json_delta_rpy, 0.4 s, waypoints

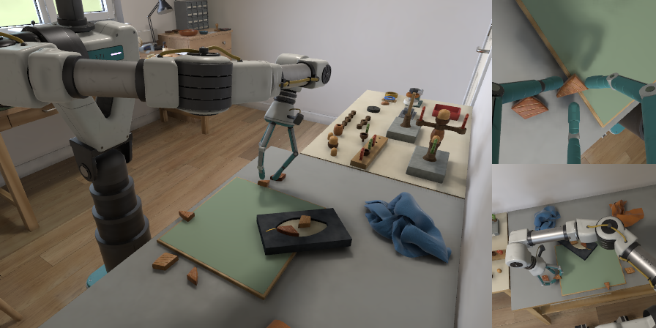R 397 223 42, -1 -38 -92, -89 -42 18, 32, tips 0 -23 200, 19 11 199, -20 11 199. Camera 754 -455 515, -46 73 -50, 85 53 0

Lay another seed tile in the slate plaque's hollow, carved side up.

{"arm": {"position": {"x": -0.2, "y": -7.2, "z": -16.0}, "rotation": {"roll": 0.5, "pitch": 0.2, "yaw": 0.4}, "thumb": {"thumb_x": 0.0, "thumb_y": 0.9, "thumb_z": -0.1}, "index": {"index_x": -0.4, "index_y": -0.4, "index_z": -0.1}, "middle": {"middle_x": 0.0, "middle_y": 0.1, "middle_z": -0.1}}}
